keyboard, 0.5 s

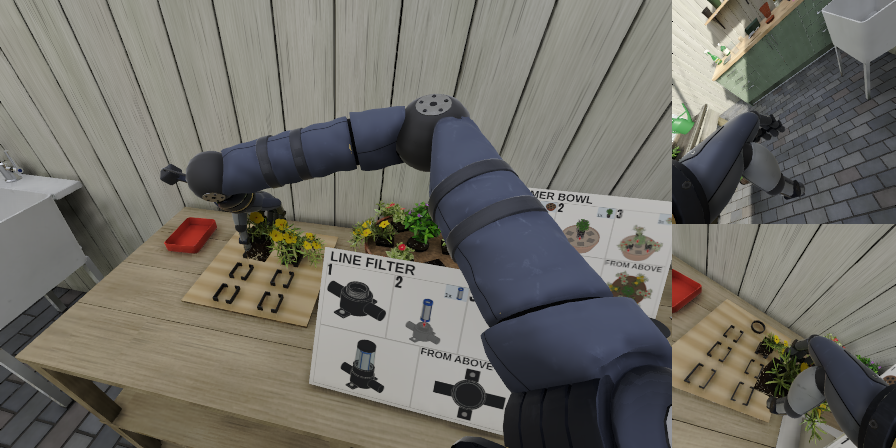R -173 394 482, -5 100 1, 29 1 96, 57, tips 15 9 124, 21 83 125, 4 80 125, -13 79 121, -28 81 109. L -712 292 -158, 1 100 3, 99 -1 -12, 85, tips 15 3 124, 21 -97 125, 4 -97 125, -13 -97 122, -28 -97 106. Base. Head -32 37. Camera 647, 0 61 80, 100 0 0

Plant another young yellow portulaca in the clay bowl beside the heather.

R> d38 r109 w3 e9 j1 x15 L> x1
